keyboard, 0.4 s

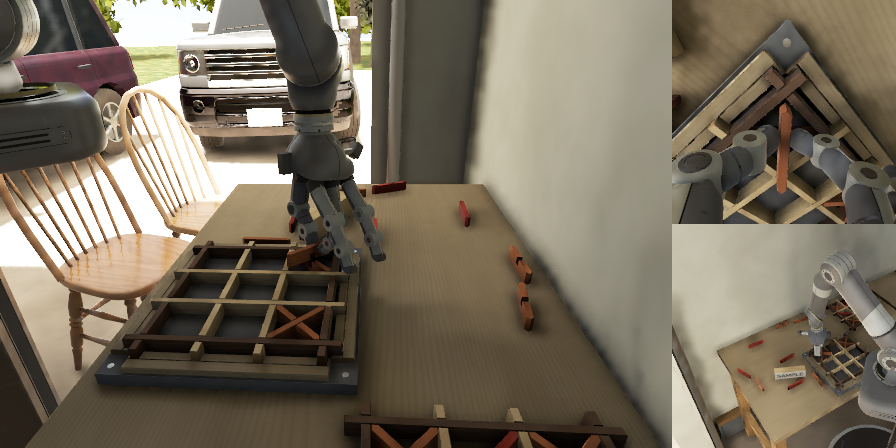R -38 326 603, 0 99 -12, 66 -9 -75, 6, tips 0 -15 176, 30 106 170, 0 14 178, -30 107 170. Base. Camera 396, -1 44 90, 100 3 0

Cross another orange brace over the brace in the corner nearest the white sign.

> d3 f7 w2 l1 x6
